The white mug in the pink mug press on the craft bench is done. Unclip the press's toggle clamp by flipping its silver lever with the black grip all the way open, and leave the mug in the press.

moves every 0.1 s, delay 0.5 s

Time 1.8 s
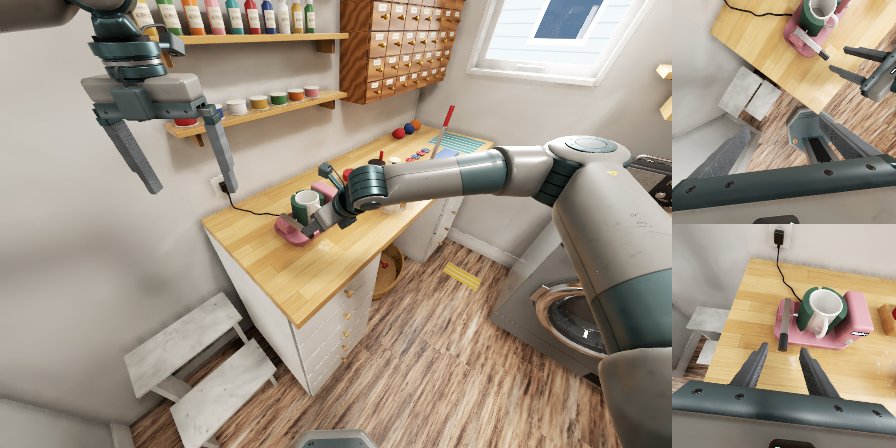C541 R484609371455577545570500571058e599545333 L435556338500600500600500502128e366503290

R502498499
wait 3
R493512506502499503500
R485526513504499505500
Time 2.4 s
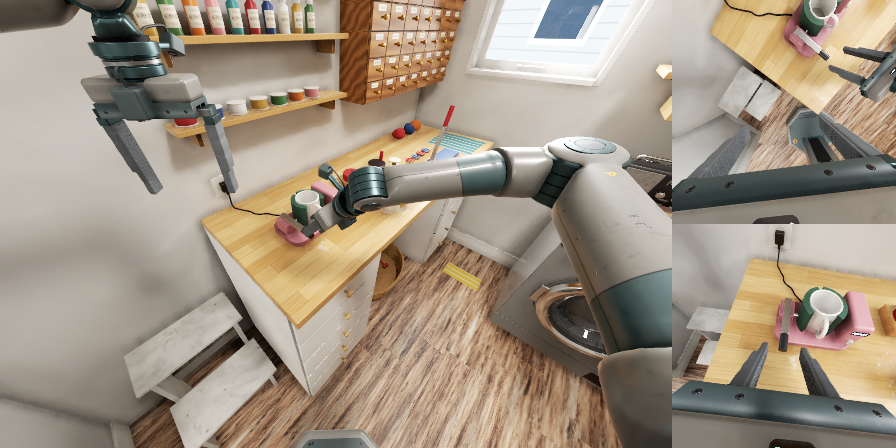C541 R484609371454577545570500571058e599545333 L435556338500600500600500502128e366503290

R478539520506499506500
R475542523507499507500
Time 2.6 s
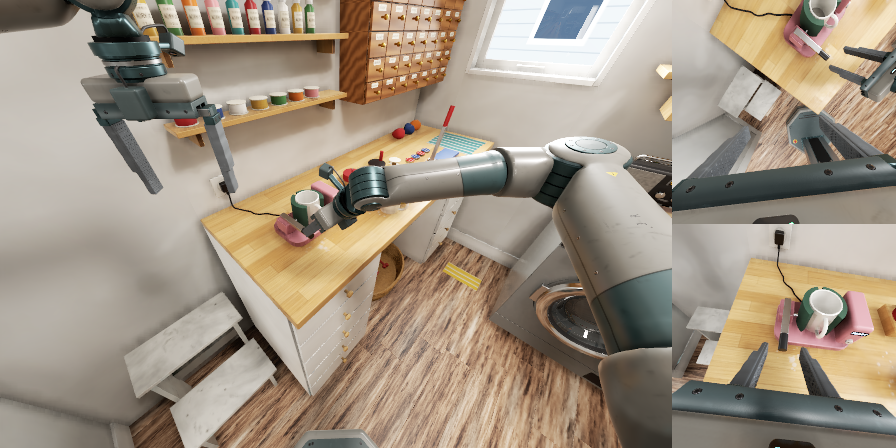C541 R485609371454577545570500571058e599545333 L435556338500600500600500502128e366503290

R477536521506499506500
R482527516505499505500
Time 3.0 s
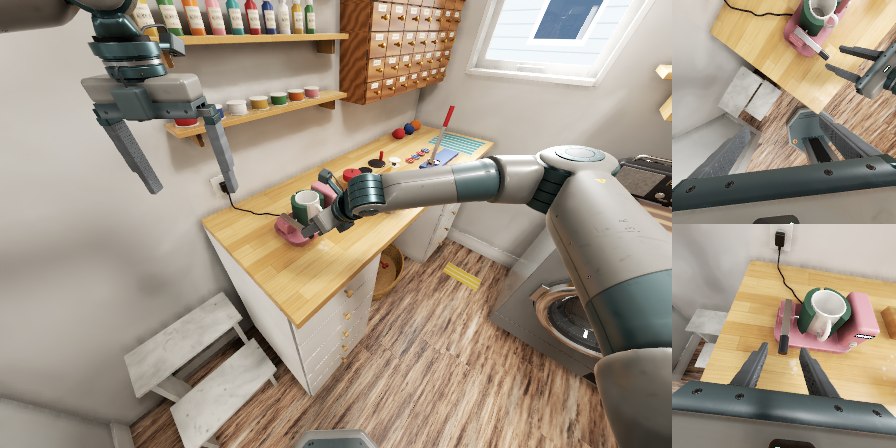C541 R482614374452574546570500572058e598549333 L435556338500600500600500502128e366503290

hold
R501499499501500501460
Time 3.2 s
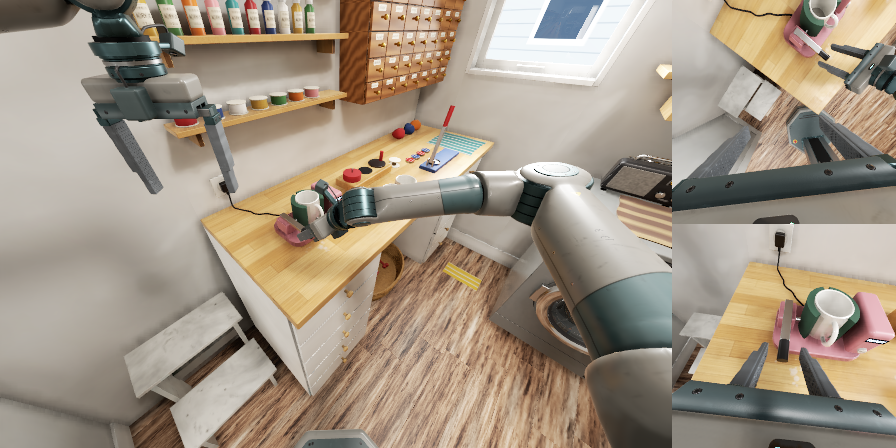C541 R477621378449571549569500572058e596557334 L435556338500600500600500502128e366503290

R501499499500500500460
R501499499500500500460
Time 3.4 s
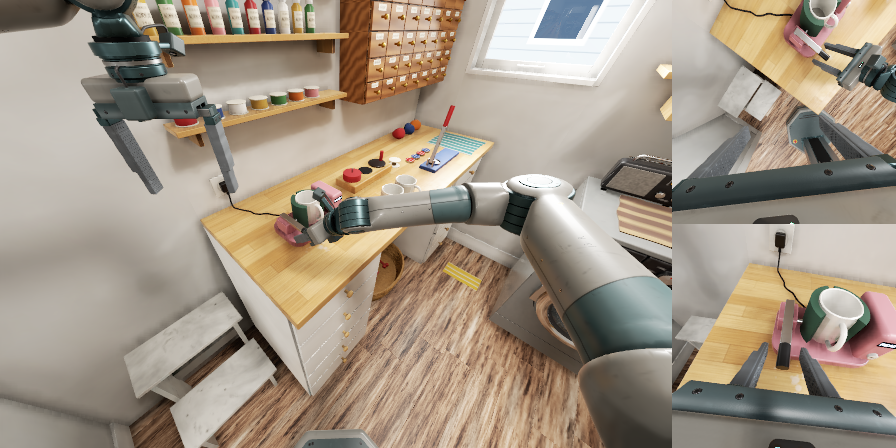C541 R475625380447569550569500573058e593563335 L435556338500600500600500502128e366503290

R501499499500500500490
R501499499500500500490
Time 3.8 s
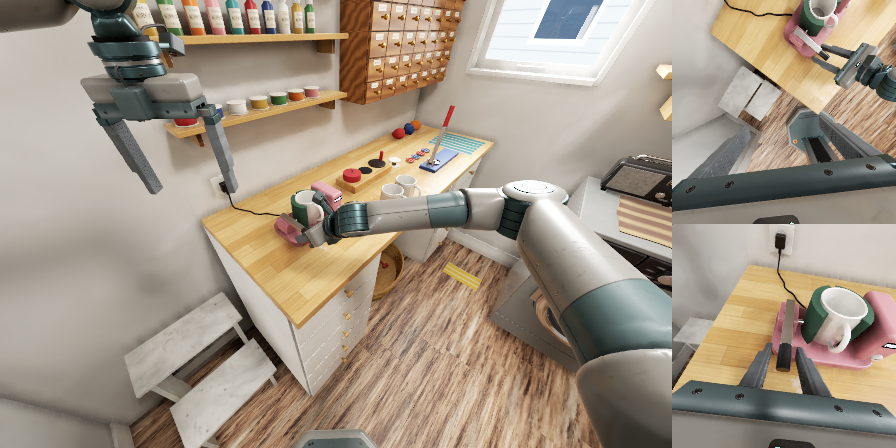C541 R474627382446567551568500573028e593566335 L435556338500600500600500502128e366503290

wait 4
R501493499499500499500
R501486499498500497500e493479504
R500475500496500496500e491466505
R498465501496500495500e488458505 Le500498502
R494458505495500495500
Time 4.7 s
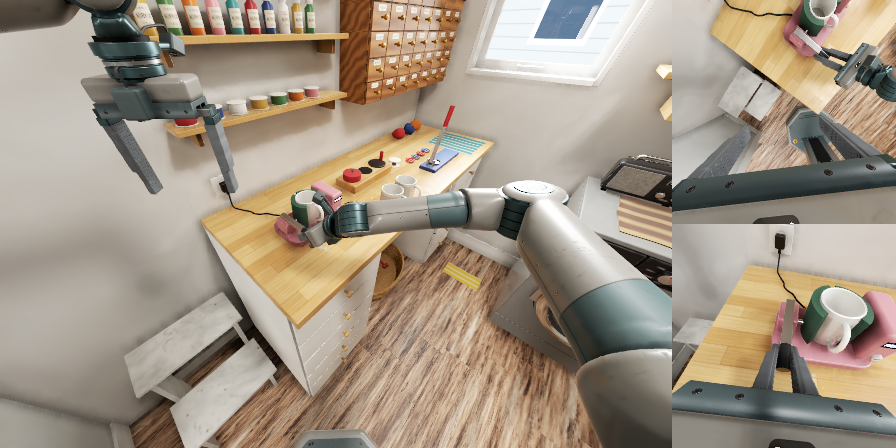C541 R474627382446567551569500573022e593566335 L435556338500600500600500502128e366503290

R491458508495499494500
R487458512495499494500
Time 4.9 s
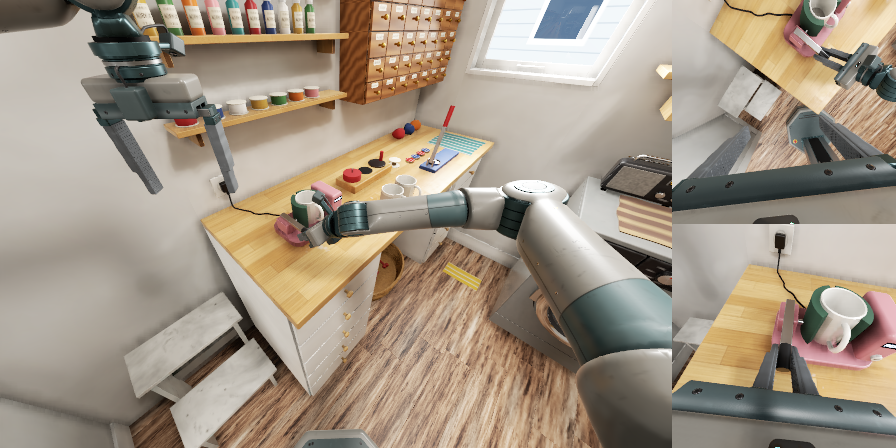C541 R474627381447568550569500573022e593566335 L435556338500600500600500502128e366503290

R483459516495499495500
R480463519495499494500
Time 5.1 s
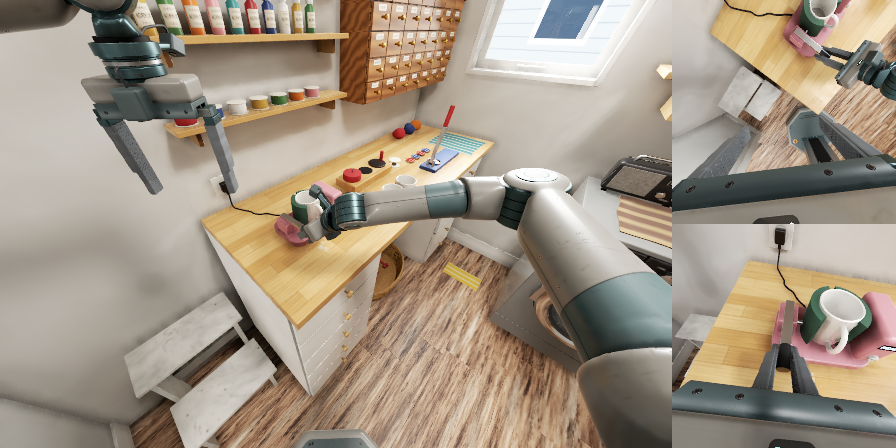C541 R474624381450572548569500572022e591561335 L435557338500600500600500502128e366503290

R478467521494500494500
R475472523495499494500
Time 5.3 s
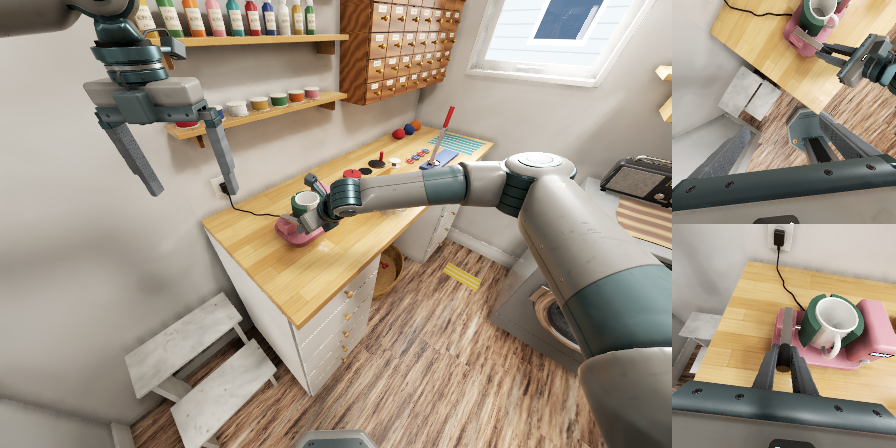C541 R473618382453576545569500572022e588553337 L435557338500600500600500502128e366503290

R475478523495500495500
R478484521497500497500
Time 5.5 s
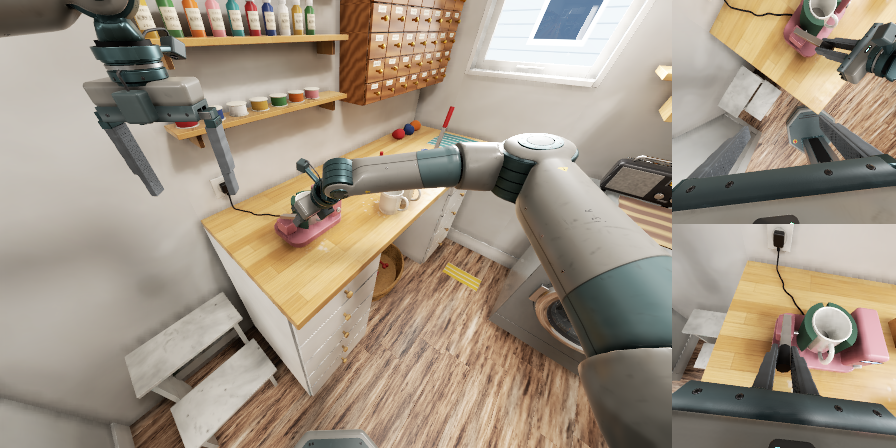C541 R471612384457580541569500572022e584546338 L435557338500600500600500502128e366503290

R482490517498499499500
R488495510
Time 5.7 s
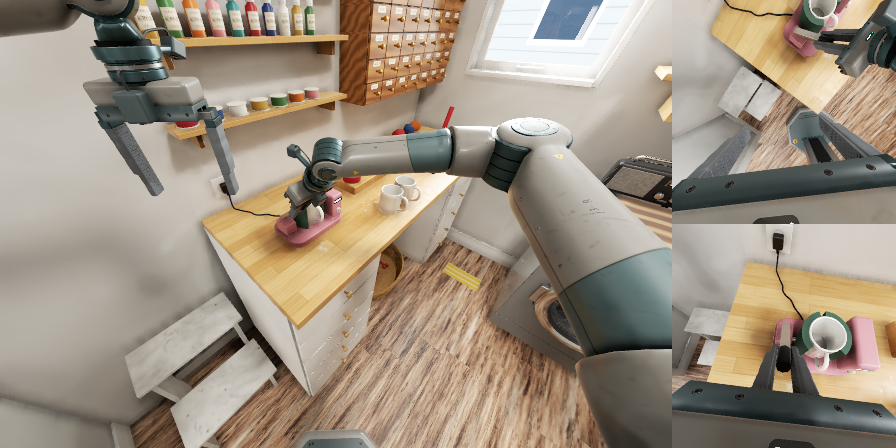C541 R469608386460583539569500572022e578540338 L435557338500600500600500502128e366503290

R494498505500500501500
hold
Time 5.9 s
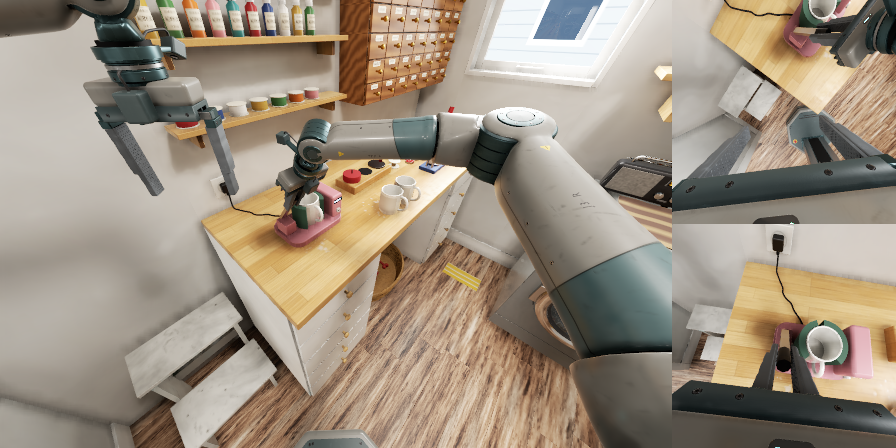C541 R464602391465587534569499572022e570536339 L435557338500600500600500502128e366503290

hold
hold
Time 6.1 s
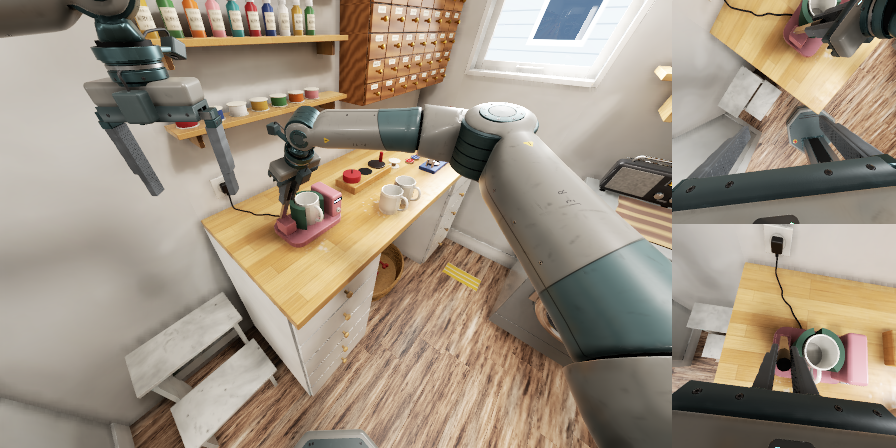C541 R461599394467589531569500572022e562535339 L435557338500600500600500502128e366503290

R499500501501500501536
hold
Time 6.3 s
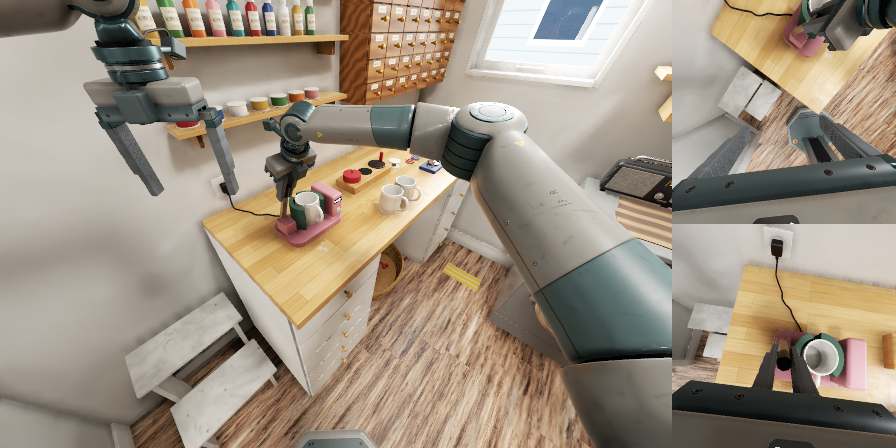C541 R459599395468590531569500572022e559535339 L435557338500600500600500502128e366503290

hold
hold
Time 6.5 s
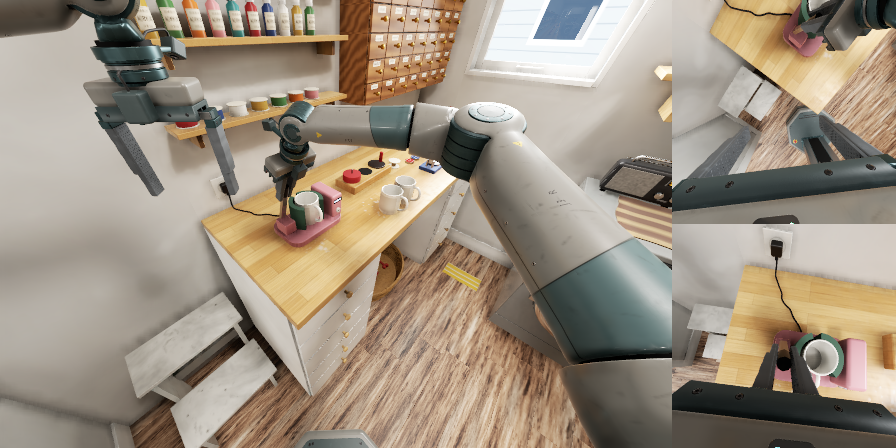C541 R459599396468590531569500572022e558535339 L435557338500600500600500502128e366503290

R503497498500500501515
R507489494
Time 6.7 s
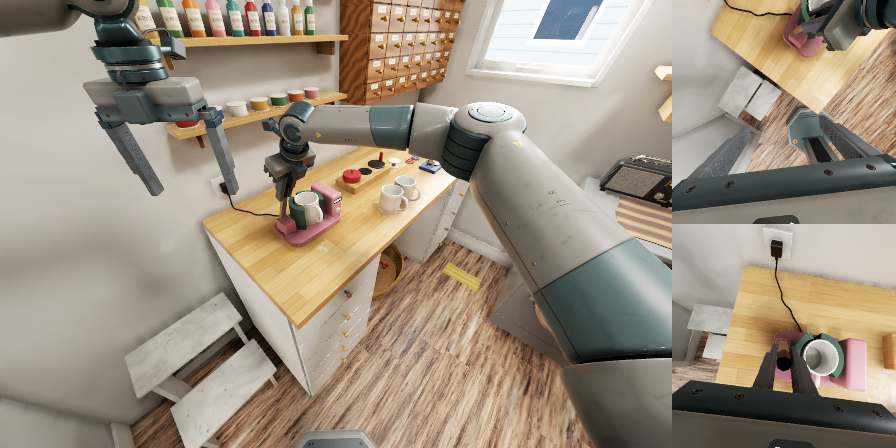C541 R459599396468589531569500572022e558535339 L435557338500600500600500502128e366503290

R511478489500500500527 L501499498
R519464482
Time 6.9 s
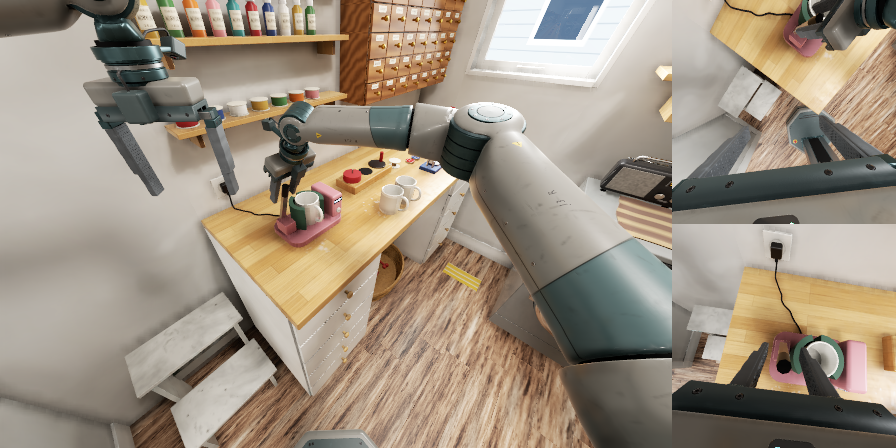C541 R459599396468589532569500572058e558535339 L435557338500600500600500502128e366503290

R525453475500499500527
R530448471 L501499498
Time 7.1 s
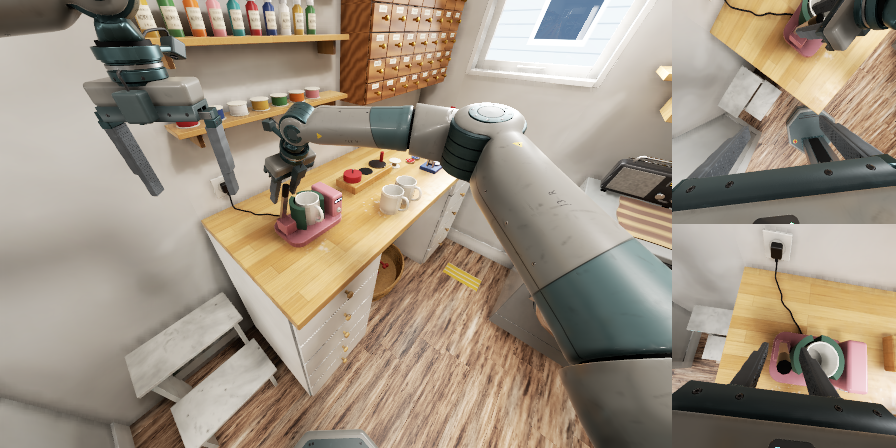C541 R459599396467589532569500572071e558535339 L435557338500600500600500502128e367503290

R532449470
R528457474
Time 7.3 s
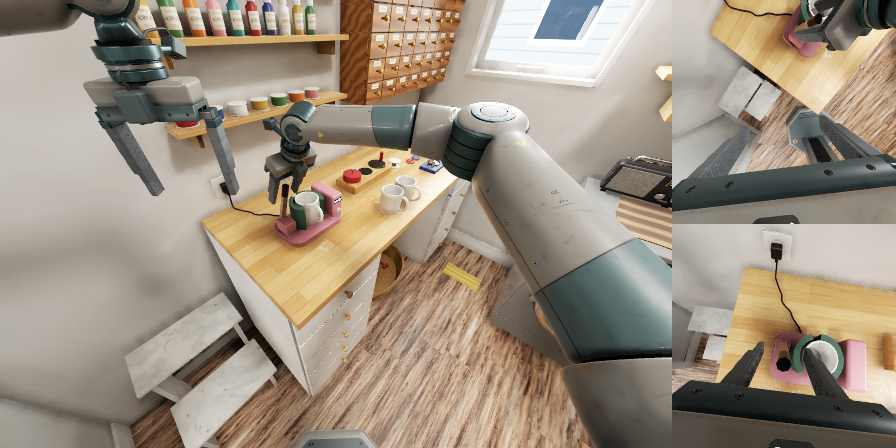C541 R459597395467589532569500572087e559534339 L436557338500600500600500502128e366503290

R522468479
R513481487
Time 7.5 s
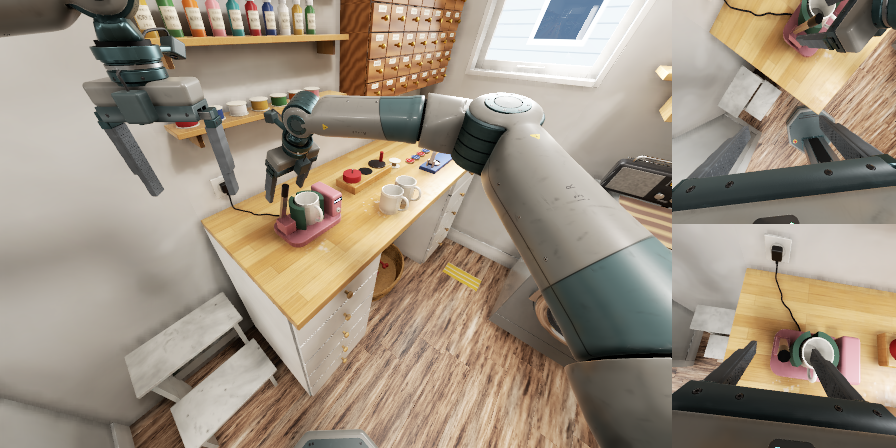C541 R461593393467589532569500572100e562531338 L435557337500600500600500502128e366503290

hold
hold
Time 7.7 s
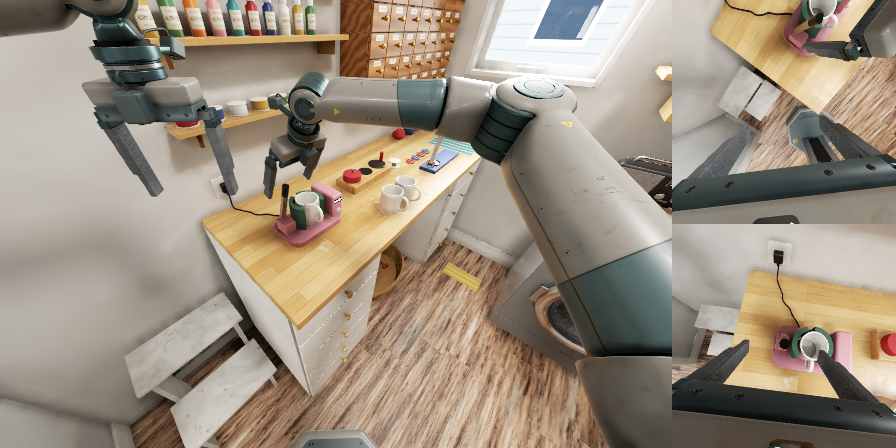C541 R466585389467589532569500573127e568526336 L435557337500600500600500502128e366503290

hold
hold
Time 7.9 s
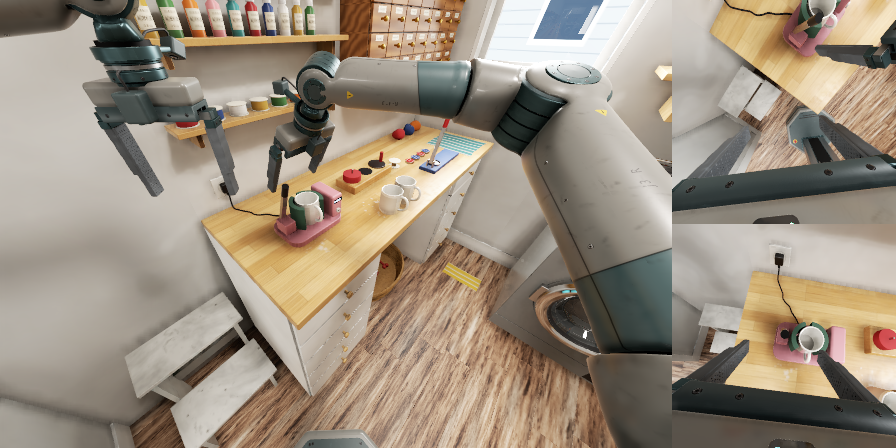C541 R471577384467589532569500573127e574521335 L435557337500600500600500502128e366503290

hold
hold
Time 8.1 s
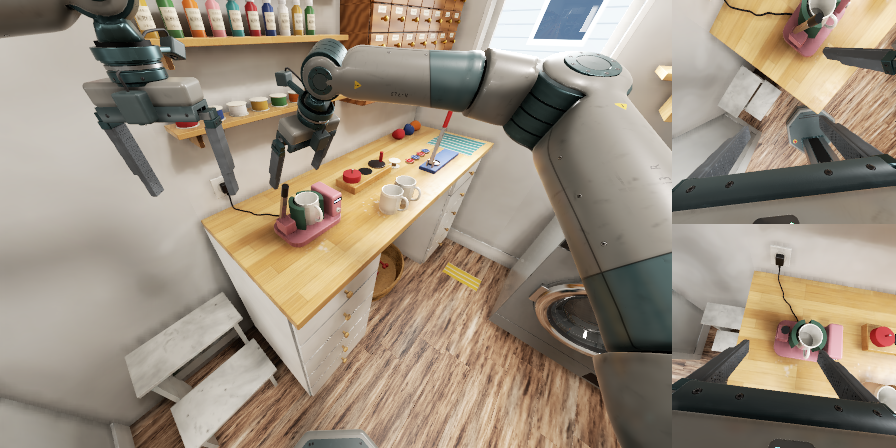C541 R473573382467589532569500573127e576519333 L435557338500600500600500502128e366503290

hold
R501498498
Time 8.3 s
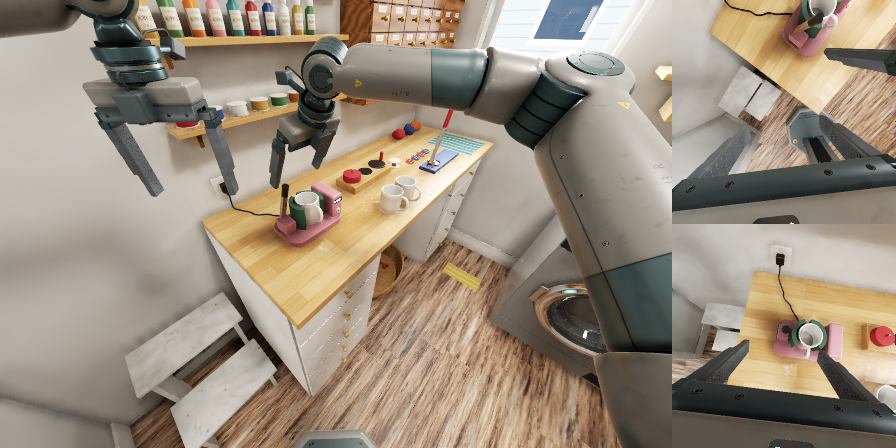C541 R474573381467589531569500573127e577519333 L435557338500600500600500502128e366503290

hold
hold
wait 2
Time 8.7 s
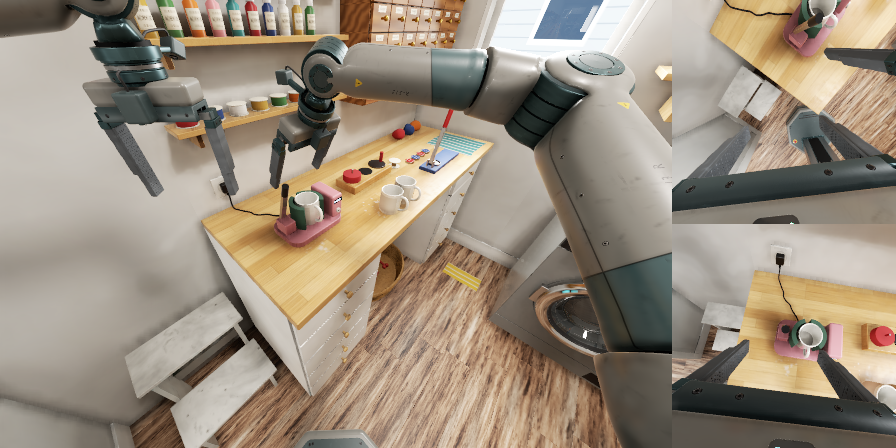C541 R474573381467589531569500573127e577519333 L435557338500600500600500502128e366503290

hold
hold
hold
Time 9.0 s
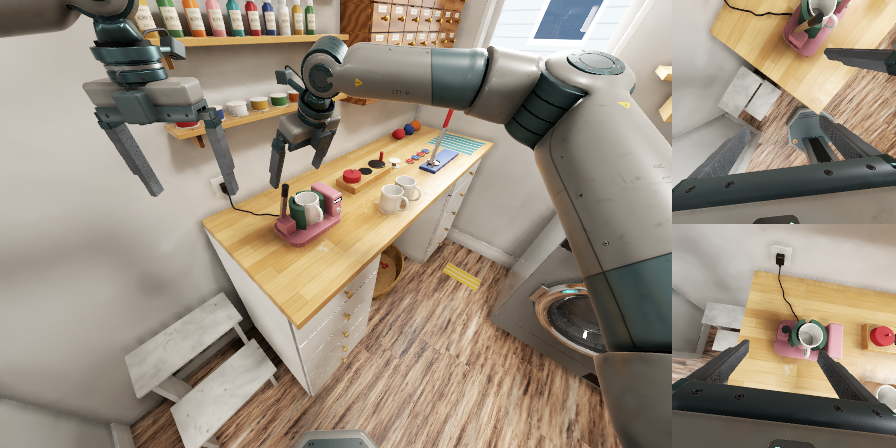C541 R474572381467589531569500573127e577519333 L435557338500600500600500502128e366503290

hold
hold
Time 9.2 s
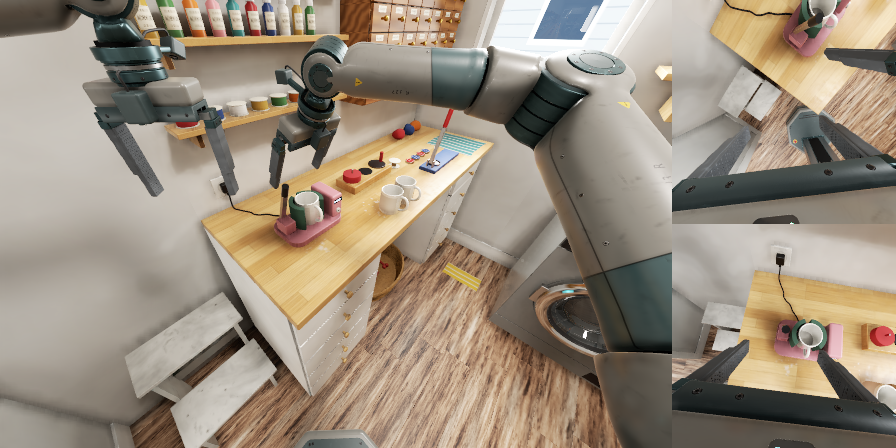C541 R474572381467589531568500573127e577519333 L435557338500600500600500502128e366503290

hold
hold
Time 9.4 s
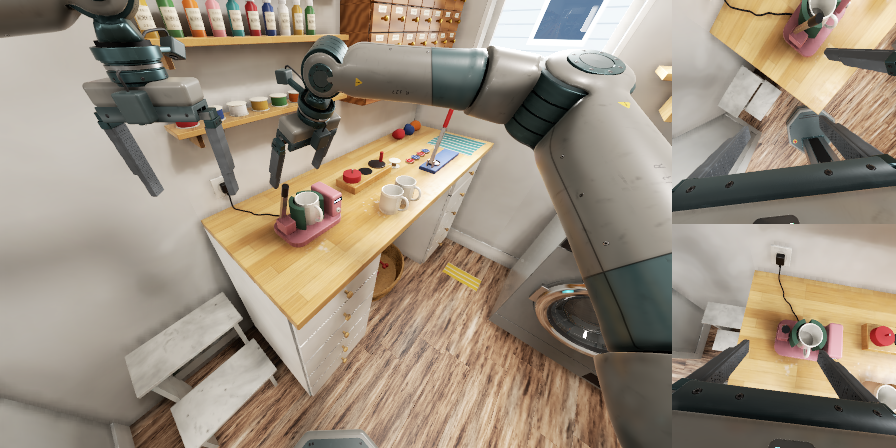C541 R474572381467589531568500573127e577519333 L435557338500600500600500502128e366503290

hold
hold
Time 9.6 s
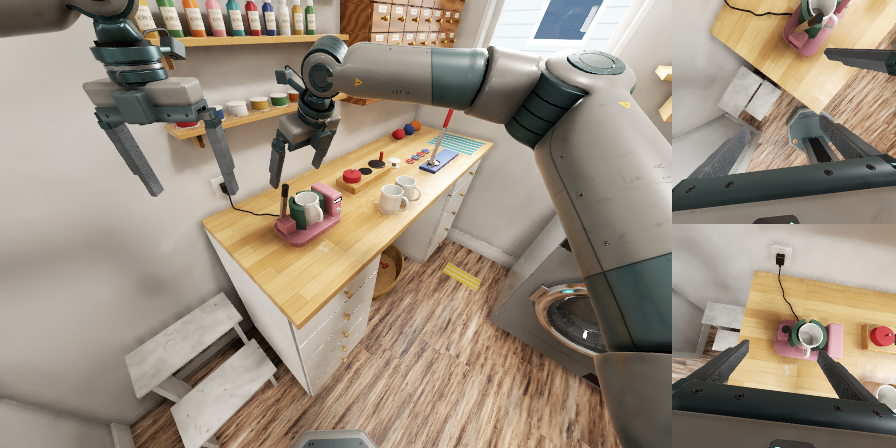C541 R474572381467589531568500573127e577519333 L435557338500600500600500502128e366503290

done
